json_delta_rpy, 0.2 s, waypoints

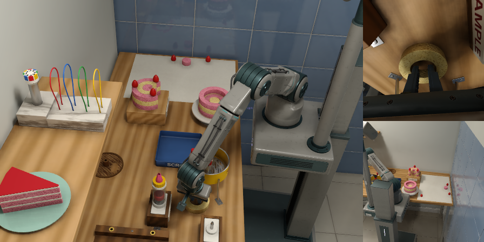R 357 416 874, -8 -33 -94, 97 -24 0, 16. Base. Camera 295 1381 2095, 10 -74 -66, -99 -16 3

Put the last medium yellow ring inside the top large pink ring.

{"arm": {"position": {"x": -0.8, "y": -1.6, "z": -6.2}}}
